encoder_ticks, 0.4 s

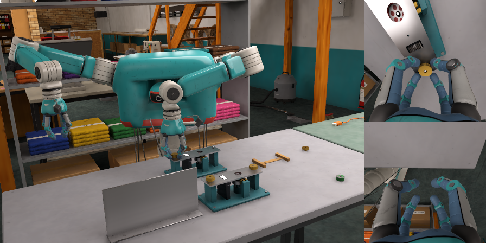R joints 106 86 -102 112 -72 77 -30, 419 -365 165, 0 1 -100, -32 -95 -1, 34, tips 0 -24 123, 24 0 123, 0 24 123, -24 0 123. L joints 100 28 -91 88 -78 74 122, 448 27 84, -1 0 -100, 70 72 0, 31, tips 0 22 124, 22 0 123, 0 -22 123, -22 0 123. Torso joints 431. Camera 1581 59 522, -96 0 -28, 1 100 -5
3253,3024,884,3318,1231,2923,1710,34,0,-24,123,24,0,123,0,24,123,-24,0,123,3181,2371,1014,3047,1162,2895,3440,31,0,22,124,22,0,123,0,-22,123,-22,0,123,431

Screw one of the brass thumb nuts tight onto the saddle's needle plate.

3253,3024,884,3318,1231,2923,1710,34,0,-24,123,25,0,123,0,24,123,-24,0,123,3201,2370,984,3045,1186,2873,3899,31,0,23,124,22,0,123,0,-23,123,-22,0,123,431
